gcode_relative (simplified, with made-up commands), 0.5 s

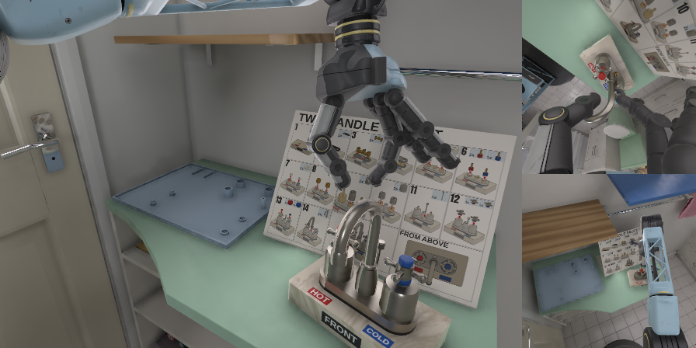R 678 -245 1061, -16 -19 -97, 73 -69 2, 28, tips 0 -27 175, 30 124 157, 0 25 178, -30 123 158. Camera 249 -393 1250, 72 56 -40, 61 -79 -1

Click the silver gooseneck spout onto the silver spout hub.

G91 G1 X-2.2 Y11.2 Z45.9 A9.3 B-7.9 C-0.9 S28.8
